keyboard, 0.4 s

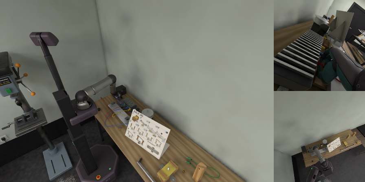R -203 1201 1377, 24 97 -5, 58 -18 -80, 0, tips 17 35 105, 19 57 107, 6 45 63, -10 43 56, -22 42 51. Base. Camera 1229, -2 57 82, 100 3 0

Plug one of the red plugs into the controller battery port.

> d3 f2 w9 x1
